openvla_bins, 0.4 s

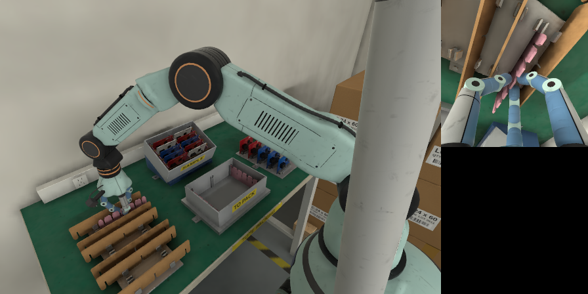R -311 196 767, 1 84 55, -68 -40 62, 12, tips 0 -14 146, 12 7 146, -12 7 146. Base. Camera 627, -1 -84 -54

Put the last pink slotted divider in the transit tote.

129 129 127 128 128 128 9 128 143 120 111 118 115 145 118 115 128 128 128
